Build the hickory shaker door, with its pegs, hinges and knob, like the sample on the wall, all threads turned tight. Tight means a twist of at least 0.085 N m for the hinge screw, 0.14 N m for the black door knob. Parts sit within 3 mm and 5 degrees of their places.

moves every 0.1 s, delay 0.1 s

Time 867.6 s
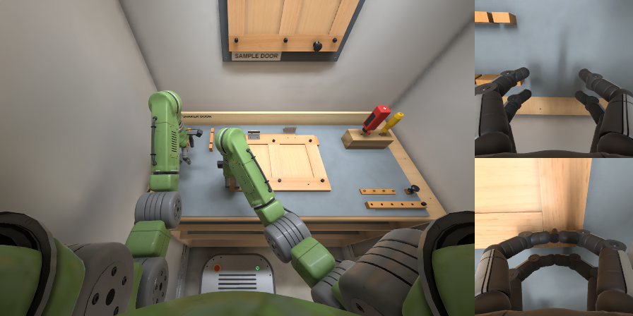C557 R492666332500600500501500400007t518490630i518513630m482506630r482495630e530627269 L443652355500600500500500400069t519542647i518457646m482457647r482542646e446617283 E500556

Rt500504498i500493497m500493496r500507496
Rt500499500i500500501m500501500r500500501
Rt500499500i500501501r500499500
Rt500498500i500501501m500502500r500498500
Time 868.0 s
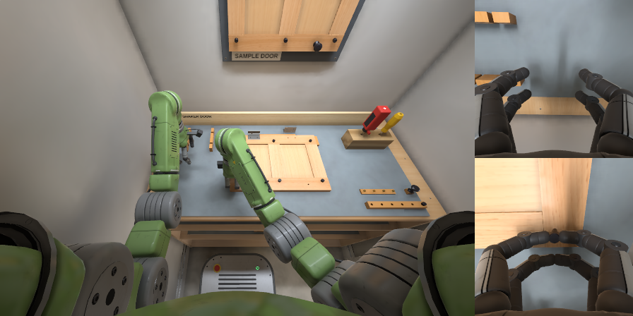C557 R492666332500600500501500400010t518488630i518514630m482507630r482494631e530627269 L443652355500600500500500400069t518542647i518457646m482457647r482542646e446617283 E500556

Rt500498500i500501500m500502499r500497499
Rt500494501i500505500m500507500r500493500
Rt500494500i500507500m500509500r500490500
Rt500497500
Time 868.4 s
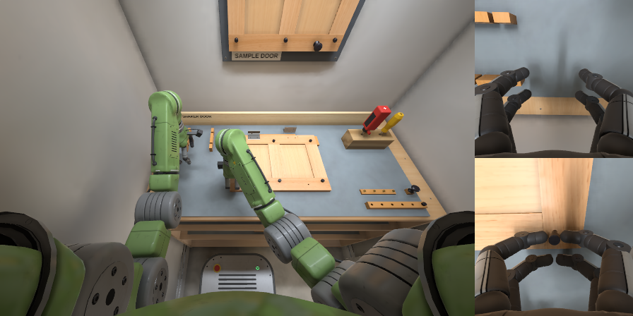C557 R492667331500600500501500400017t518484630i518517630m482512630r482489630e531627268 L443652355500600500500500400069t519542647i518457646m482457647r482542646e446617283 E500556

Ri500501500
R500498499i500497500r500497500
R500490499i500497500m500501500
R500484497
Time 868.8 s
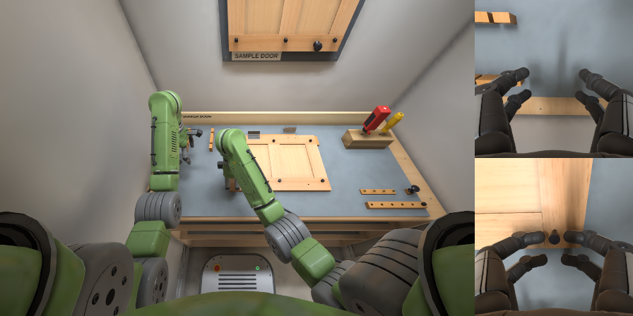C557 R492666331500600500501500400021t518482630i518519631m482517630r482482630e531627268 L443652355500600500500500400069t519542647i518457646m482457647r482542646e446617283 E500556

R500487491
R500494486
R500501489
R500506495
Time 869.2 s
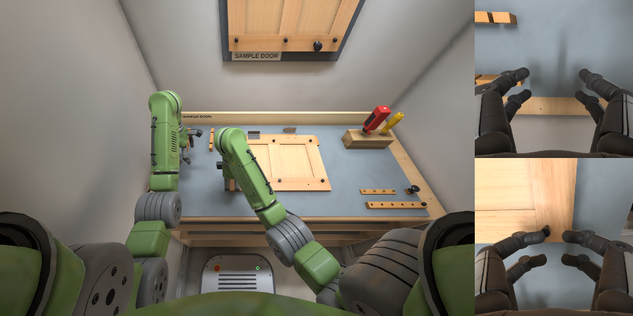C557 R492662328500600500501500400020t518482630i518518631m482518630r482482630e531625266 L443652355500600500500500400069t519542647i518457646m482457647r482542646e446617283 E500556

R500511499
R500513500
R501516498t500498503
R502517497
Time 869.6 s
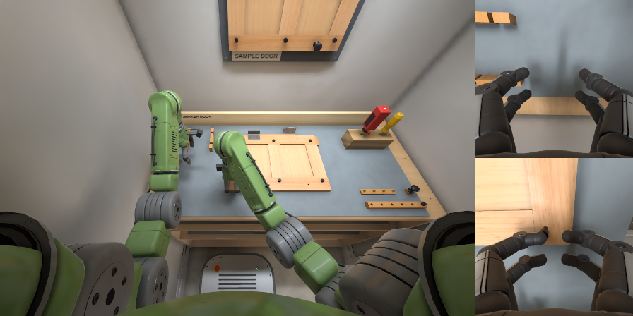C557 R492666328500600501501501400018t518484627i518518631m482518630r482482630e531627266 L443652355500600500500500400069t519542647i518457646m482457647r482542646e446617283 E500556

R502518497t500497505
R501517497t500496506
R501513497499501501500t500496507
Rt500494508
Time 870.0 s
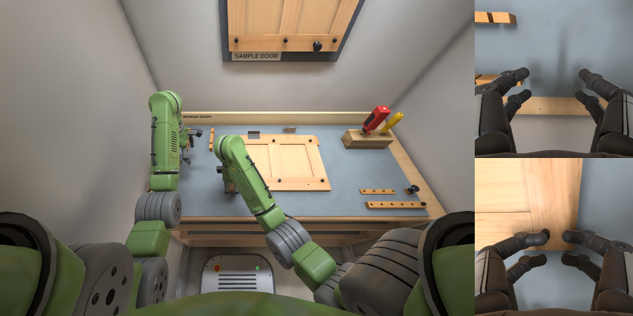C557 R492669329501600502501502400017t518485625i518518631m482518630r482482630e531629266 L443652355500600500500500400069t519542647i518457646m482457647r482542646e446617283 E500556

Rt500493509
Rt500492510
R502509496t500491511
R502500496t500490512
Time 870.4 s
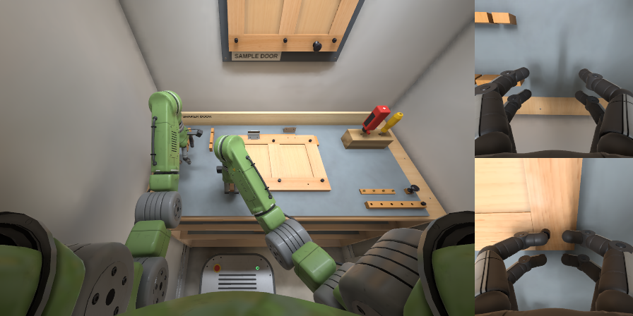C557 R492669329500600503500503400016t518486625i518518631m482518630r482482630e531630266 L443652355500600500500500400069t519542647i518457646m482457647r482542646e446617284 E500556

R504490496t500494509i500499500m500499500r500501500
R516487498498498501500t500498502i500497499m500497499r500503499
R531488499499496501500t500506495i500492497m500493497r500508497
R544491498499495500500t500503496i500499500m500500501r500501500
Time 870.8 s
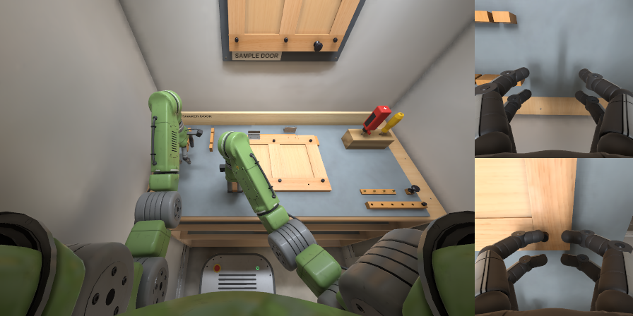C557 R495665327500600501502501400021t518480634i518517630m482517630r482483630e533627264 L443652355500600500500500400069t519542647i518457646m482457647r482542646e446617283 E500556

R552495497500494500500t500501499m500502501
R555498497500493500500
R555498498500493500500i500502501r500498501
R555499498500493499500
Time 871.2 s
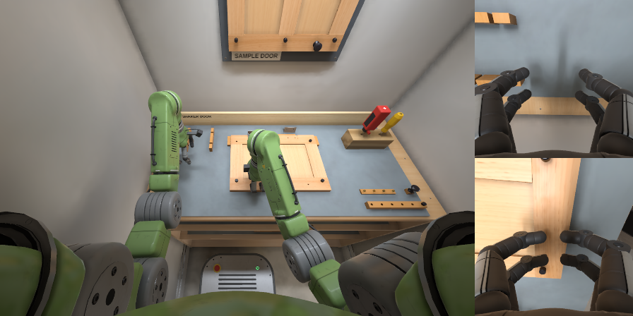C557 R515663327499600501510501401016t518484630i518516630m482516630r482484630e541625258 L443651355500600500500500400069t519542647i518457646m482457647r482542646e446617283 E500556

R555499497500493499500
R555499496500494499500
R555499496500494499500
R555499494500493499500
